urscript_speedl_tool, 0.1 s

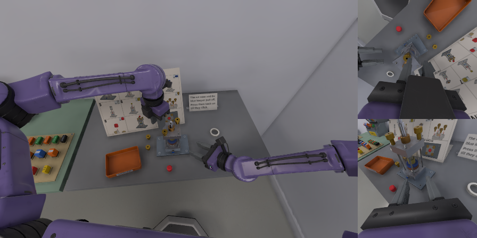R 74 583 300, -68 45 58, 65 -1 76, 44. L -82 471 356, 0 100 0, -76 0 65, 30. Base. Head 6 51. Camera 681, 0 78 62, 100 0 0

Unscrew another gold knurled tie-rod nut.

speedl(in_tool([0.000, 0.000, 0.000, 0.00, 0.00, 0.00]), a=5) # right
rq_move(136) # right
speedl(in_tool([-0.031, -0.056, -0.013, 0.00, 0.02, 1.94]), a=5) # left
rq_move(174) # left
set_base([0.000, 0.000, 0.00])
set_head([0.00, 0.00])
